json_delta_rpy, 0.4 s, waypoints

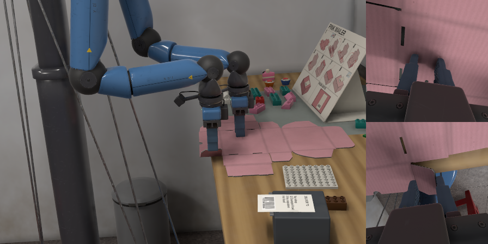R 326 -152 55, 0 10 -99, -4 -99 -10, 31. L 427 43 15, 0 0 -100, -4 -100 0, 30. Base. Camera 244 -1560 611, 0 95 -33, 100 -2 -6

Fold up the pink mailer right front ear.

{"right": {"position": {"x": 1.5, "y": -24.0, "z": -25.2}, "rotation": {"roll": 13.3, "pitch": -0.7, "yaw": 0.1}, "grip": 0.32}, "left": {"position": {"x": -1.6, "y": 1.1, "z": -8.1}, "rotation": {"roll": -0.1, "pitch": 0.4, "yaw": 0.0}}, "base": {"forward": 0.0, "left": 0.1, "turn_left": 0.0}}
